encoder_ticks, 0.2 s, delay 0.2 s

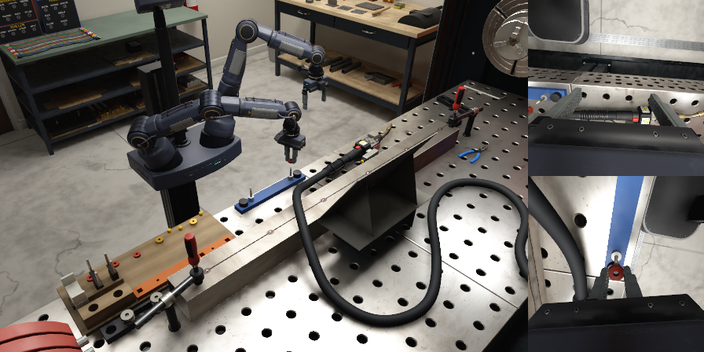R joints -44 79 15 41 -27 79 -46, 416 260 977, 0 0 -100, -96 -27 0, 23. L joints 4 9 -45 89 -8 70 -46, 278 531 1099, 0 0 -100, 0 100 0, 110. Torso joints 557. Base. Camera 1516 -765 1988, -63 50 -59, 64 77 -2
1543,2948,2218,2518,1744,2943,1522,23,2093,2154,1535,3065,1953,2847,1527,110,557,0,0,2048

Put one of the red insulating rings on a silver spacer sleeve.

1551,2967,2213,2538,1740,2906,1527,0,2094,2154,1535,3065,1954,2847,1526,110,557,0,0,2048
